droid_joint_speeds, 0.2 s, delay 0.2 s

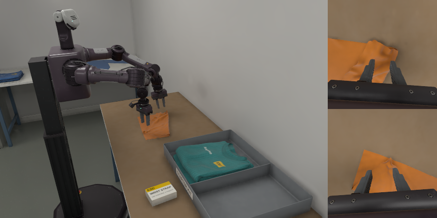R joints 86 26 -108 98 -71 -7 138, 439 -87 892, 0 0 -100, -39 92 0, 46. L joints 88 17 -119 57 -58 9 45, 625 159 876, 12 0 -99, 99 0 12, 34. Torso joints 799. Base. Camera 107 -1569 1645, 27 87 -40, 95 -32 -5

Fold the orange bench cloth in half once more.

[-0.07, -0.02, 0.03, -0.01, -0.02, -0.05, 0.29, 0.58, 0.05, 0.11, 0.05, 0.20, -0.18, 0.08, 0.02, 0.69, 0.000, 0.000, 0.000, 0.00]
